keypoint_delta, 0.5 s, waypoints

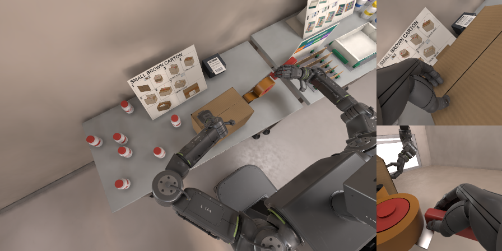R 398 829 542, -92 32 21, -38 -86 -35, 16, tips 14 22 105, 18 50 105, 4 50 104, -10 50 102, -23 49 92. L 35 842 306, 0 100 1, 40 1 -91, 27, tips 13 -23 103, 17 -60 104, 4 -64 104, -11 -67 103, -23 -69 92. Base. Camera 1061, -7 95 32, 100 8 0

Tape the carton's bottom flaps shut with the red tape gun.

R483502483493483497505509508t504539480i499482492m500490495r501497499l500498499 L499507500507499484495500511t499510502i500494501m500498501r500500500l500500500 B500500500
